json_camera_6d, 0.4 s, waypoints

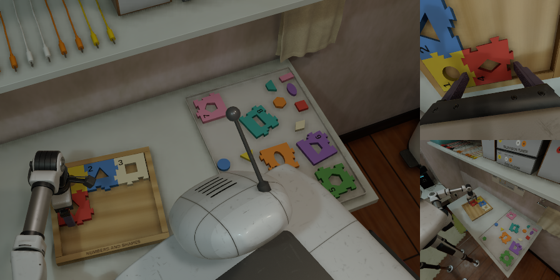R -393 183 1551, 1 55 83, 25 80 -54, 100. Base. Camera 1426, 1 -56 -83
{"arm": {"position": [-0.393, 0.183, 1.551], "rotation": [0.969, -0.211, 0.131, 0.248, 0.805, -0.539], "gripper": 0.100}, "base": [0.000, 0.000, 0.000]}

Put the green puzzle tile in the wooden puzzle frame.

{"arm": {"position": [-0.240, 0.152, 1.541], "rotation": [0.963, -0.224, 0.148, 0.268, 0.802, -0.534], "gripper": 0.100}, "base": [0.000, 0.000, 0.000]}
